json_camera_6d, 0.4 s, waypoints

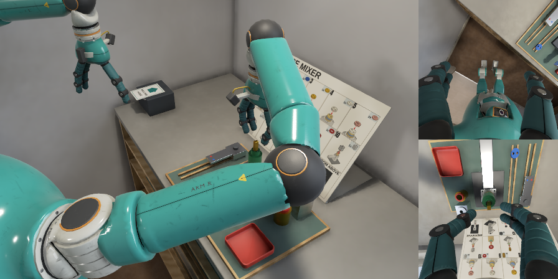R 116 -17 799, 2 78 62, -50 -53 69, 42, tips 0 -30 146, 12 29 147, -12 29 147. L -278 -125 864, 3 78 62, 89 26 -37, 126, tips 0 75 145, 12 -74 147, -12 -74 147. Base. Camera 714, -3 -78 -62
{"right": {"position": [0.116, -0.017, 0.799], "rotation": [-0.868, 0.326, -0.375, -0.496, -0.531, 0.687], "gripper": 0.042, "thumb": [0.000, -0.030, 0.146], "index": [0.012, 0.029, 0.147], "middle": [-0.012, 0.029, 0.147]}, "left": {"position": [-0.278, -0.125, 0.864], "rotation": [0.449, -0.565, 0.693, 0.893, 0.261, -0.366], "gripper": 0.126, "thumb": [0.000, 0.075, 0.145], "index": [0.012, -0.074, 0.147], "middle": [-0.012, -0.074, 0.147]}, "base": [0.000, 0.000, 0.000]}

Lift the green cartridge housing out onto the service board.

{"right": {"position": [0.117, 0.035, 0.841], "rotation": [-0.868, 0.326, -0.375, -0.496, -0.531, 0.687], "gripper": 0.042, "thumb": [0.000, -0.030, 0.146], "index": [0.012, 0.029, 0.147], "middle": [-0.012, 0.029, 0.147]}, "left": {"position": [-0.278, -0.125, 0.864], "rotation": [0.448, -0.565, 0.693, 0.893, 0.261, -0.366], "gripper": 0.126, "thumb": [0.000, 0.075, 0.145], "index": [0.012, -0.074, 0.147], "middle": [-0.012, -0.074, 0.147]}, "base": [0.000, 0.000, 0.000]}
